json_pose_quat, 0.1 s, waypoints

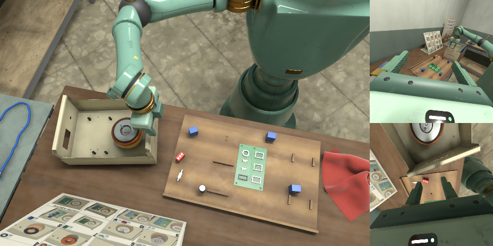R 462 -464 181, 1 9 -100, -100 5 -1, 48. L 403 242 404, 49 -86 -13, -87 -48 -6, 110. Camera 755 -316 892, -39 -8 -92, -9 99 -4
{"right": {"position": [0.462, -0.464, 0.181], "rotation": [0.035, -0.689, 0.724, 0.028], "gripper": 0.048}, "left": {"position": [0.403, 0.242, 0.404], "rotation": [0.315, 0.637, -0.400, 0.579], "gripper": 0.110}}

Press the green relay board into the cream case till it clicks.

{"right": {"position": [0.467, -0.413, 0.171], "rotation": [0.063, -0.849, 0.524, 0.027]}, "left": {"rotation": [0.318, 0.635, -0.404, 0.576]}}
